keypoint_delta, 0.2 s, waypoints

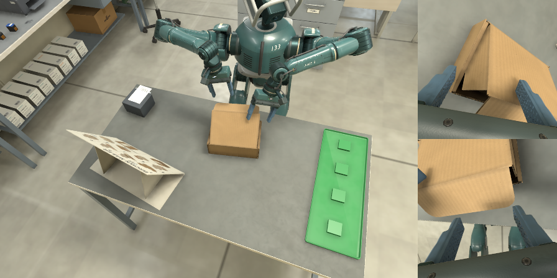R -19 830 791, 20 97 -13, -96 23 18, 70. L 129 891 694, -33 88 -33, -93 -37 -8, 85. Base. Camera 1059, -8 83 56, 100 9 0

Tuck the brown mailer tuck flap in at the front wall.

R517508507450512514552487494 L500499500504503500496499500 B500500500
